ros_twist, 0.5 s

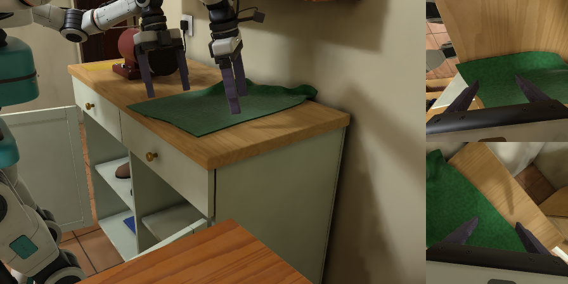R 563 -319 915, 20 -10 -97, -74 -67 -8, 109. L 473 -109 905, 2 -33 -94, 100 5 0, 107. Camera -40 -1062 1226, 52 75 -41, 82 -57 1

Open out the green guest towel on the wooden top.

right_twist: {linear: {x: -0.040, y: 0.003, z: -0.014}, angular: {x: 0.25, y: 0.20, z: -0.62}}
right_gripper: {position: 0.109}
left_twist: {linear: {x: 0.029, y: 0.054, z: -0.015}, angular: {x: 0.18, y: 0.00, z: 0.03}}
left_gripper: {position: 0.107}
